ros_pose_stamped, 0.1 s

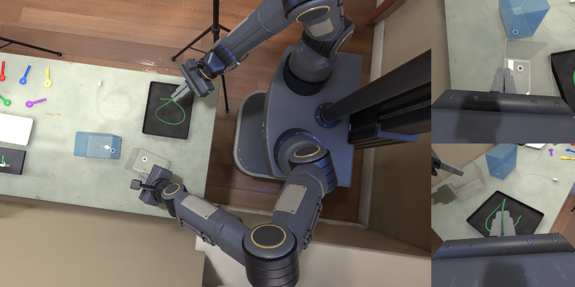R 480 20 98, 65 54 -54, 64 -77 0, 3. L 554 288 64, 63 -18 -75, -27 -96 0, 2. Camera 327 239 967, 1 -10 -100, -99 -14 0
right_pose: {position: {x: 0.4798, y: 0.0202, z: 0.0985}, orientation: {x: -0.825, y: -0.298, z: -0.452, w: 0.164}}
right_gripper: {position: 0.0028}
left_pose: {position: {x: 0.5537, y: 0.2881, z: 0.0639}, orientation: {x: 0.928, y: -0.130, z: 0.347, w: 0.048}}
left_gripper: {position: 0.0017}

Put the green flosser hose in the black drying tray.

right_pose: {position: {x: 0.4822, y: 0.0179, z: 0.0637}, orientation: {x: -0.822, y: -0.306, z: -0.450, w: 0.168}}
right_gripper: {position: 0.0000}
left_pose: {position: {x: 0.5533, y: 0.2879, z: 0.0612}, orientation: {x: 0.927, y: -0.131, z: 0.347, w: 0.048}}
left_gripper: {position: 0.0000}
